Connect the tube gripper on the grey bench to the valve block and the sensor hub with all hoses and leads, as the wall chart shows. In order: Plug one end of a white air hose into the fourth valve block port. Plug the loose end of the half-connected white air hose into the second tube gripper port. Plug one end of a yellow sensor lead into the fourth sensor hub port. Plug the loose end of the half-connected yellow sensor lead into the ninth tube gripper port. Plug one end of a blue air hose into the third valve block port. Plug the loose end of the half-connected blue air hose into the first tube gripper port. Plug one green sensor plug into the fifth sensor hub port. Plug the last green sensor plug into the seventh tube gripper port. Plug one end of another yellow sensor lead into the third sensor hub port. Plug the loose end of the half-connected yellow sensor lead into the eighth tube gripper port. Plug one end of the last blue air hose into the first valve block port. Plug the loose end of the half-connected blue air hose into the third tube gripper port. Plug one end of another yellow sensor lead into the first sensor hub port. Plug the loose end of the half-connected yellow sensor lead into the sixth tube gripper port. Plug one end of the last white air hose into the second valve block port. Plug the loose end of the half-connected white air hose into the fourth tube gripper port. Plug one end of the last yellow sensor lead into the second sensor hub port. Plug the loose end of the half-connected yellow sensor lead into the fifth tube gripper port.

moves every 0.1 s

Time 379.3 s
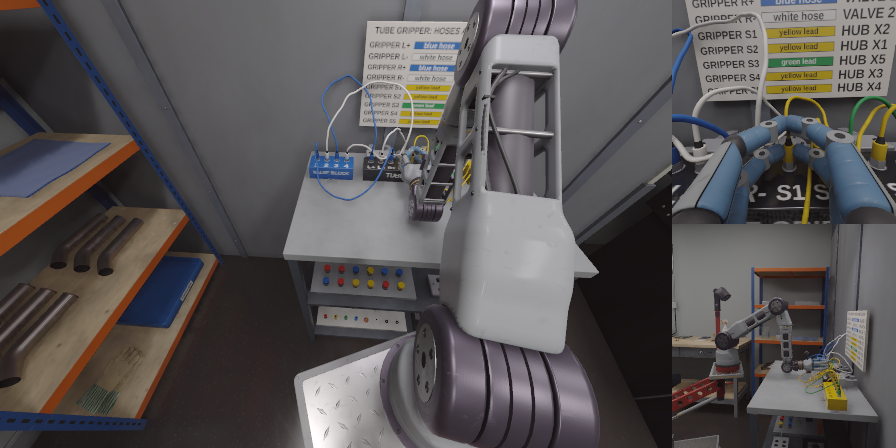C548 R566605424507492599600501493000t518499646i518508645m482517644r482494644e559517347

R500500500
R500498500
hold
hold
Rt501527481i500463474m500463478r500536474
R500500499t501515489i500476485m500474487r500523485
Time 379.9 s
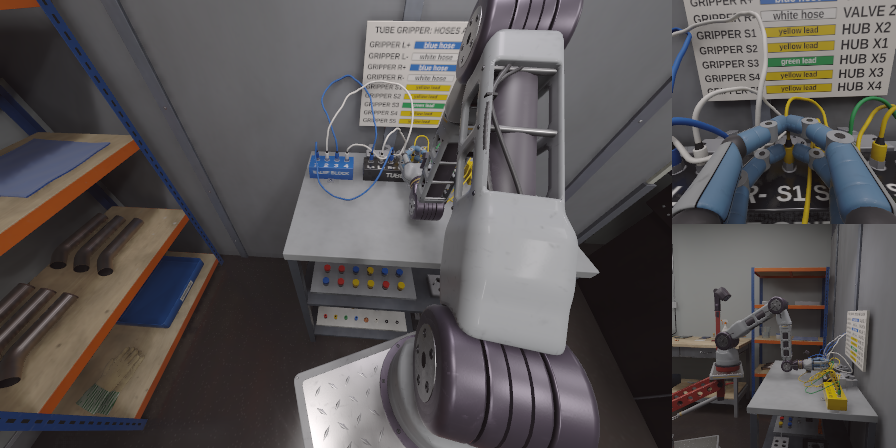C548 R566605424507493600600501493000t518498646i518508645m482517644r482494645e559516346

Rt500488500i500504499m500498499r500495499
R500500498t500469501i500525502m500516502r500473502
R500500497t500471502i500531503m500520502r500470502
R500500495t500478501i500524503m500522502r500473502
R499500490498500500500i500511500m500518501r500475501
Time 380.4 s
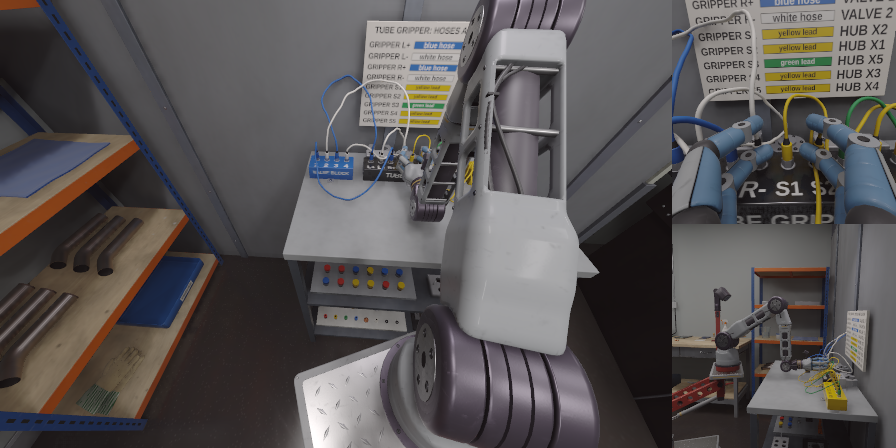C548 R567604422507493600600501494049t518469647i518534647m482526646r482478644e559515345

R498500482496501501500t500494500m500520501r500474502
R498498472494502501500m500520501r500476501
R497496466492502500500t500499500r500495501
R497493468490504495500r500507500
R497492474487506491500t500501500m500498500r500510500
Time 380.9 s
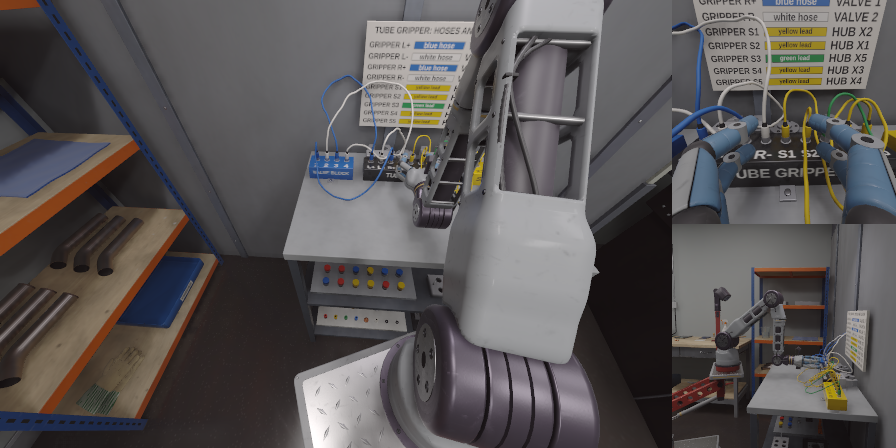C548 R565603408511506599599496489055t518464647i518536646m482547647r482459647e558506339

R498491479485507489500m500491500r500508500
R498490481485507489500m500490500
R497490483485506489500m500492500
R497489484484506489500
R498488485483506490500
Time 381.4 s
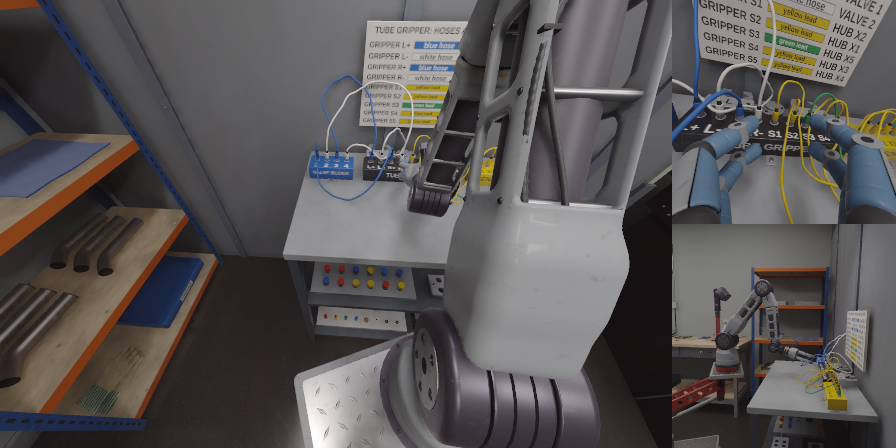C548 R565598398525529592595473483055t518465647i518536646m482536647r482465646e548489322

R498486485483506491500
R499484484482506494500
R499482483481506498500
R499479482481505503500
R498477481482503507500
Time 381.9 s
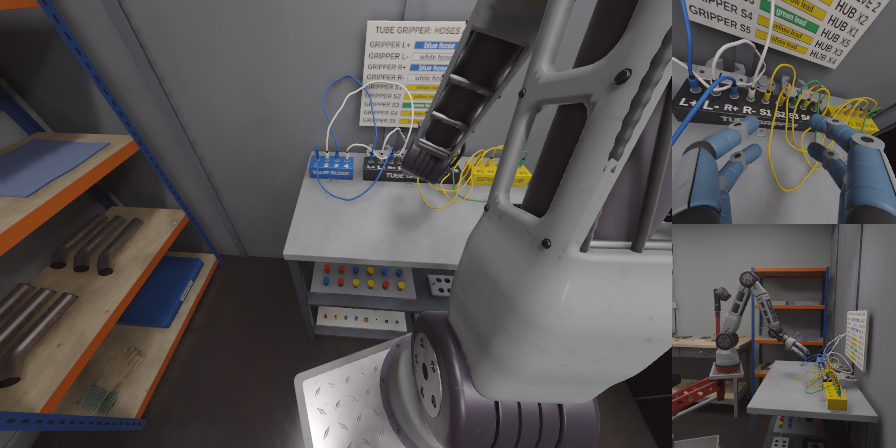C548 R564590389534555576592464485055t518465647i518536646m482536647r482465646e541475297

R499476479484501511500
R499475478487499515500
R500473476491498518500
R500473474495497519500
R500474472499497517500
